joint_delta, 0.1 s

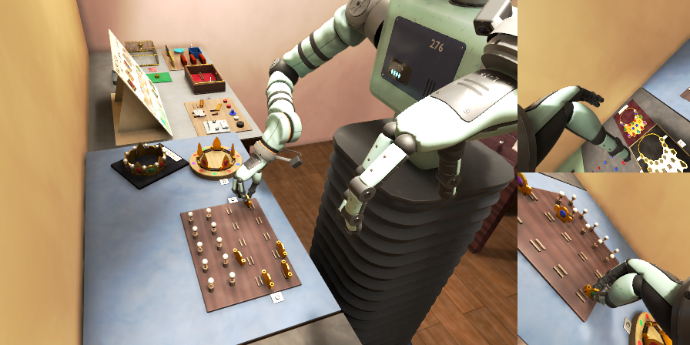R joints 27 41 -62 117 33 -89 96, 371 -122 39, 0 0 -100, 99 10 0, 0, tips 12 33 104, 21 45 106, 5 46 106. L joints 85 104 -61 114 119 -85 60, 420 373 462, 0 0 -100, -100 0 0, 81, tips 13 10 103, 18 -89 104, 3 -90 105. Torso joints 388. Base. Camera 615 533 651, -31 -73 -61, -94 34 6

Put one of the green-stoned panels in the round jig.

R500500501503502496500500t501508497i499496499m500497499 B500500500
